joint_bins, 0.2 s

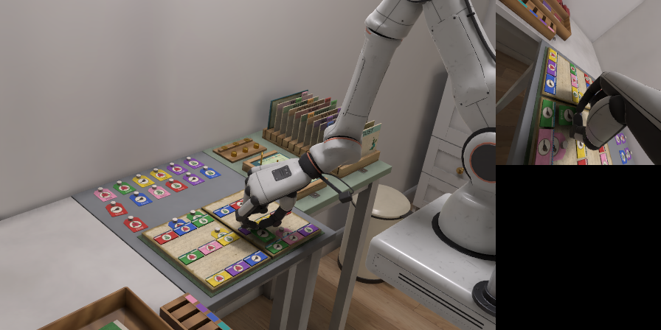R joints -1 34 136 -44 -48 4, 507 143 30, 28 2 -96, 41 90 14, 0, tips 24 52 155, 26 79 157, 9 64 89, -14 60 80, -31 59 73. Torso joints 583. Base. Camera -253 1001 825, 60 -64 -48, -69 -72 9

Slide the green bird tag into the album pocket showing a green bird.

128 130 128 130 127 126 0 128 128 128 128 128 128 128 128 128 128 128 128 128 128 128 128 128 128 128
